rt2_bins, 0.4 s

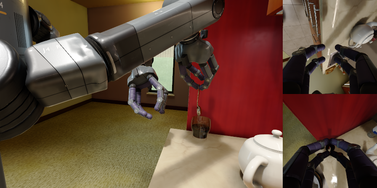R 760 21 237, 44 47 -76, 70 -72 -4, 0, tips 22 -9 176, 22 8 175, -22 9 176, -22 -9 176. L 583 -34 144, 27 -63 -73, 85 -20 48, 28, tips 22 24 176, 22 -24 176, -22 -24 176, -22 23 176. Camera 536 -567 314, 2 98 -21, 100 -2 1

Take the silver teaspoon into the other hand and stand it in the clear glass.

0 132 131 125 130 128 128 255 128 128 128 128 128 128 128 128 128 128 128 128 128 128 128 128 128 128 208 128 128 128 128 128 128 128 128 128 128 128 128
